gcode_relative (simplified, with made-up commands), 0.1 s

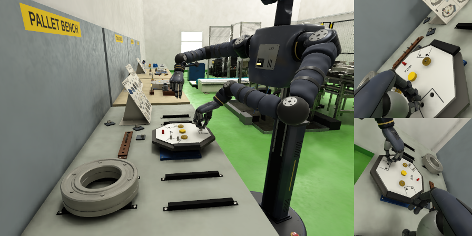R 440 -308 194, -1 0 -100, 58 82 -1, 38, tips 15 20 124, 24 73 126, 6 73 125, -10 40 65, -22 39 59. L 440 -27 99, 11 3 -99, -89 44 -9, 0, tips 15 -40 124, 24 -52 126, 5 -57 125, -10 -43 57, -22 -41 52. Base. Camera 910 803 463, -36 -88 -32, -93 38 0

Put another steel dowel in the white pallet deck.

T2 G91 G1 X-0.4 Y0.2 Z-3.7 A-0.2 B0.2 C0.0 S0.0
